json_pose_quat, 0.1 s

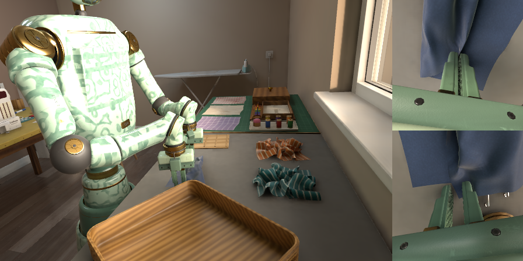R 385 -111 13, 3 0 -100, 97 25 3, 14. L 362 88 17, 0 1 -100, -98 -19 0, 2. Base. Camera 670 -792 454, -28 90 -33, 96 27 -8
{"right": {"position": [0.385, -0.111, 0.013], "rotation": [0.012, 0.611, 0.792, 0.007], "gripper": 0.014}, "left": {"position": [0.362, 0.088, 0.017], "rotation": [0.002, -0.772, 0.636, 0.003], "gripper": 0.002}, "base": [0.000, 0.000, 0.000]}

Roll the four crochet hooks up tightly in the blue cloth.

{"right": {"position": [0.385, -0.111, 0.012], "rotation": [0.007, 0.611, 0.792, 0.007], "gripper": 0.011}, "left": {"position": [0.362, 0.088, 0.016], "gripper": 0.004}}
